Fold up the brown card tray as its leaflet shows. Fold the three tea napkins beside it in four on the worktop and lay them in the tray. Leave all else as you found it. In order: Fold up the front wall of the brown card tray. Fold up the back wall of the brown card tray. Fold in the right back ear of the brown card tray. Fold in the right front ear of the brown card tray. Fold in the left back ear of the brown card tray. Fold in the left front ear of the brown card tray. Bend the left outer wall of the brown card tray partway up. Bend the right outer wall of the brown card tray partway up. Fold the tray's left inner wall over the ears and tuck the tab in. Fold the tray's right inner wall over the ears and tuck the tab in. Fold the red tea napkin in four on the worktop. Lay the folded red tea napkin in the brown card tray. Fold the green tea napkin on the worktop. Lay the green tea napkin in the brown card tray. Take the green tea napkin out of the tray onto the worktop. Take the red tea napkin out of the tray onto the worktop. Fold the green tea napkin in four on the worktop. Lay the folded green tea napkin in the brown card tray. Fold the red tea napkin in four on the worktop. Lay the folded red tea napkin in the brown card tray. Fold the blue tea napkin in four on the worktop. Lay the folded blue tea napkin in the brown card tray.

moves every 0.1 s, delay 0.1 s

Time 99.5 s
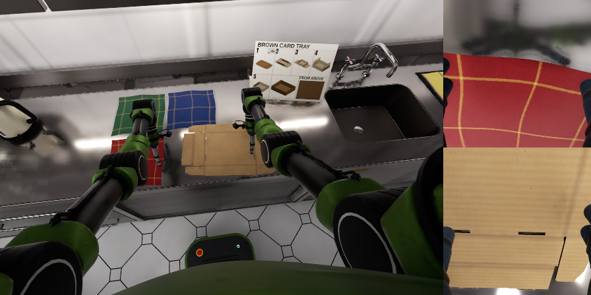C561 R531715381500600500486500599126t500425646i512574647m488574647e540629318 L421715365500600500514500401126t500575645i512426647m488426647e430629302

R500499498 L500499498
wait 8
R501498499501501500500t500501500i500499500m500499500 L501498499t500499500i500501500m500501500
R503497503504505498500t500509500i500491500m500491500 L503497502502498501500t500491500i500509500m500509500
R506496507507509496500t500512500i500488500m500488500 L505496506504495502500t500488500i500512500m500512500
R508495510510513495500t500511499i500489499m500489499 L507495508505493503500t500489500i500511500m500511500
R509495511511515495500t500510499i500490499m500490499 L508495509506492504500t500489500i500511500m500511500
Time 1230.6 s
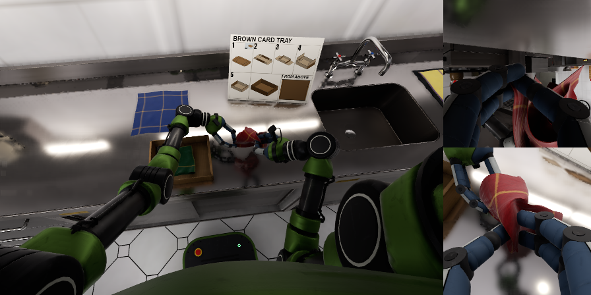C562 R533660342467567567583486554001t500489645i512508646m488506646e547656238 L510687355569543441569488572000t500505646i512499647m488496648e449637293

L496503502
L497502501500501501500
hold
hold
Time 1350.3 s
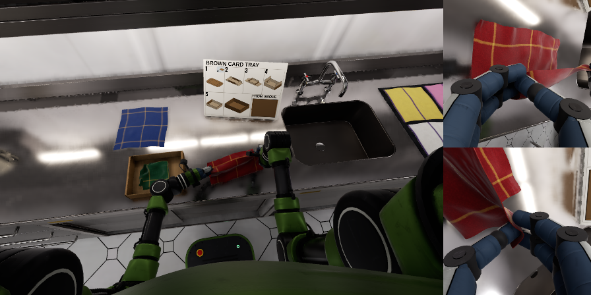C561 R543707357496583556510445583000t500495646i512504647m488503648e551655252 L485710336553568551570431519000t500505646i512500646m488495648e442654222

R493516520492501502500 L496514514496500504500
R494516518491501502500 L496514513496500504500
R494516517490501502500 L496513511496501504500
R495515515488501502500 L496512510496501504500
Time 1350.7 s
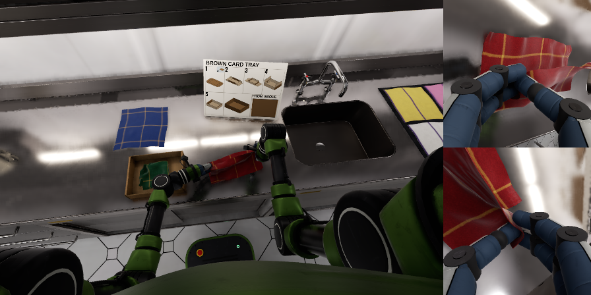C561 R541712363495587549512452587000t500495646i512504647m488503648e551655263 L483715341550572548572435523000t500505646i512500646m488495648e442655228

R495514513487501503500 L497511508496501504500
R496513511486501503500 L497511507496501504500
R497512510486502503500 L498510506
R497511508485502503500 L498509505497500503500
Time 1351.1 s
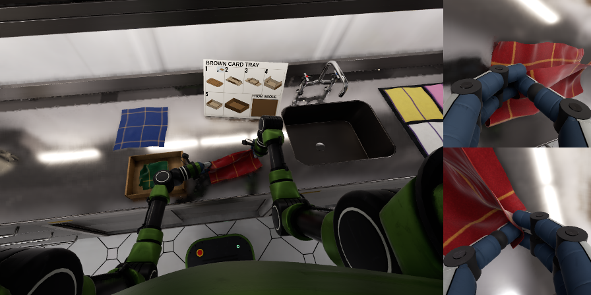C561 R539717367493593536514465593000t500495646i512504647m488503648e550653275 L482718344547576545575439525000t500505646i512500646m488495648e442655233

R498510507486502503500 L499509504
R498506505 L499506502498500502500
R499503502
R499500500498500501500
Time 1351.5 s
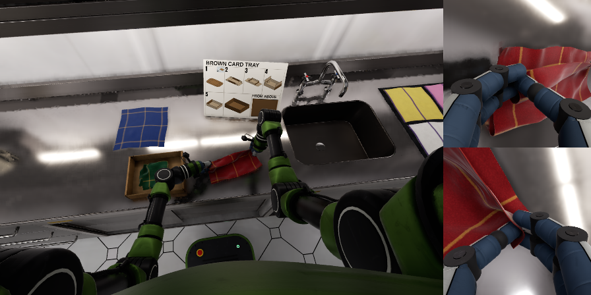C561 R538720369491597524516477596000t500495646i512504647m488503648e550649286 L482721345546578543576441526000t500505646i512500646m488495648e442655236

L500499499
hold
hold
hold
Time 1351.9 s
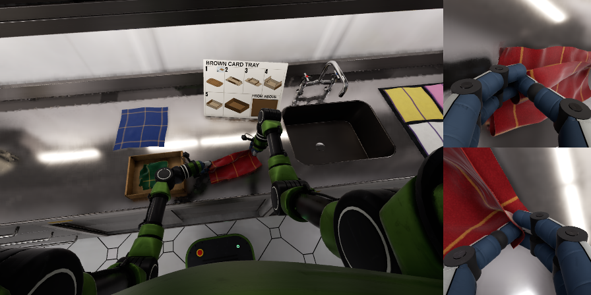C561 R538720369490597522516479596000t500495646i512504647m488503648e550648288 L482721345545578542577442526000t500505646i512500646m488495648e442655236

hold
R500500500
hold
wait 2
R500501501499501500500 L499500501
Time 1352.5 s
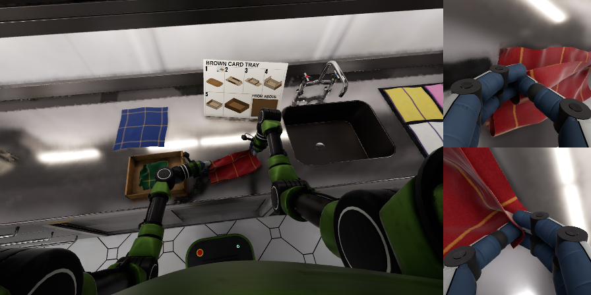C561 R538720369490597522516479596000t500495646i512504647m488503648e550648288 L482721345545578542577442526000t500505646i512500646m488495648e442655236

R499502502 L499500503
R499503503498502501500 L498500505
R499504504498502502500 L498500507
R499504504497502502500 L497501508501500499500
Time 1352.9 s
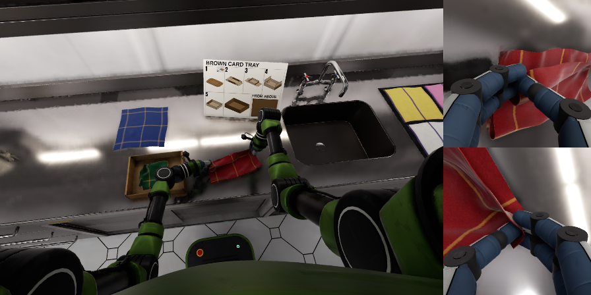C561 R538721370490597521518481597000t500495646i512504647m488503648e550648290 L481721346545578542577442526000t500505646i512500646m488495648e442655238

R499504504496502502500 L497502509
R499504504496503502500 L497502510501499499500
R499503504496503502500 L497503509500499500500
R500503502496502502500 L497503509
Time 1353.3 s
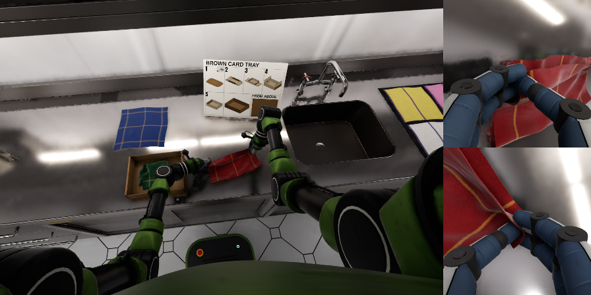C561 R538723371488598518521485597000t500495646i512505647m488503648e550646294 L481722349546578543576441526000t500505646i512500646m488495648e442655241

R500502502496502502500 L497504508500499500500
R500502500496501502500 L498504506500498500500
R500501501497501502500 L498503505
R500500500498501501500
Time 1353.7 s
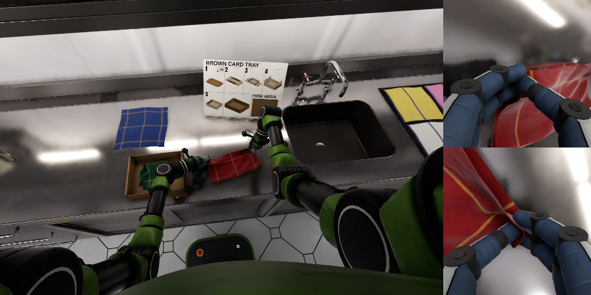C561 R538724372486598514523490597000t500495645i512505647m488503648e551643298 L480724352545578544576441527000t500505646i512500646m488495648e442655244

R500500499
L499500500
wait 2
L500499499
hold
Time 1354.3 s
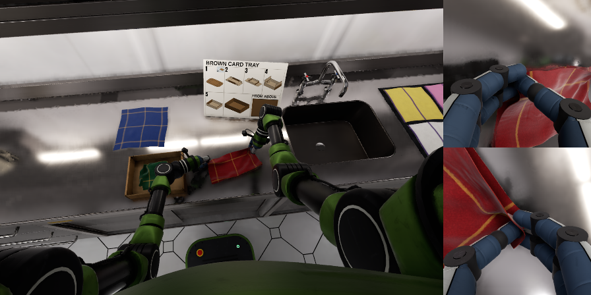C561 R538724372486598512524491597000t500495645i512505647m488503648e551643299 L479724353545578544576441528000t500505646i512500646m488495648e442655245

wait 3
R499499498
hold
hold
R500499499
hold
hold
Rt500511494i500490495m500489494 Lt500488494i500507496m500513494
Rt500501497i500500497m500500497 Lt500497497i500498499m500503496
Rt500489500i500510499m500512499 Lt500507499i500488500m500493498
Rt500485501i500514500m500515500 Lt500511500i500485500m500489498
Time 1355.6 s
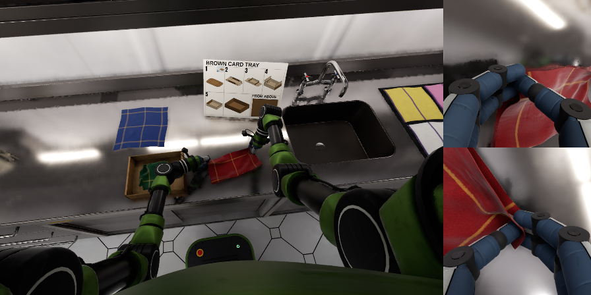C561 R538724372486598512524491597000t500495644i512506646m488505647e551643299 L479724353545578544576441528000t500506645i512498646m488495647e442655244

Rt500485501i500513500m500515500 L500499499t500512501i500488501m500489499
Rt500492500i500507500m500508500 Lt500507501m500494500
Rt500498500m500503500 Lt500502501
hold
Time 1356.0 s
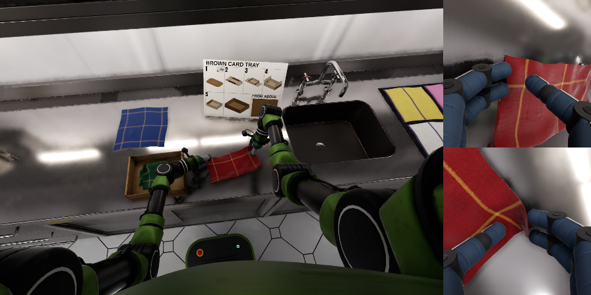C561 R538724372486598512524491597023t500479645i512519646m488519647e551643299 L480724353545578544576441528015t500517645i512485646m488484646e442655244

L500499499t500499500
L500498499
R500499500
L500498499
L500498499
R499499500 L499497500
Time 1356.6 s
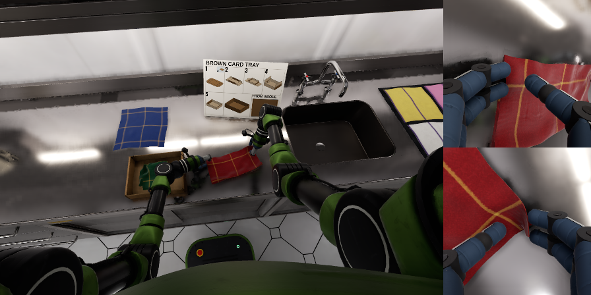C561 R538724372486598512524491597022t500480645i512519646m488520647e551643300 L480724353545578544576441528015t500517646i512485646m488484646e442655244

R500499502
R500498504 L498497501
R501498507500500501500 L497497501500500501500
R502498509500501501500 L496497502
